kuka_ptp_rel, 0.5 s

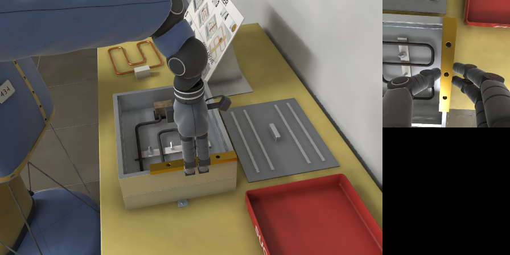R joints 142 36 -134 111 -68 34 -131, 706 -267 947, 0 0 -100, 28 -96 0, 20, tips 0 -21 176, 15 21 177, -15 21 178. Torso joints 443. Camera 795 -886 1580, -11 75 -65, 99 10 -5

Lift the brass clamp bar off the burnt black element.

PTP_REL {A1 0.07, A2 -0.03, A3 0.00, A4 -0.11, A5 -0.08, A6 0.13, A7 -0.11}
GRIP(36.5)
SET_thumb({thumb_x 0.0, thumb_y -12.7, thumb_z 1.4})
SET_index({index_x 0.0, index_y 11.0, index_z 1.1})
SET_middle({middle_x 0.0, middle_y 11.5, middle_z 0.5})
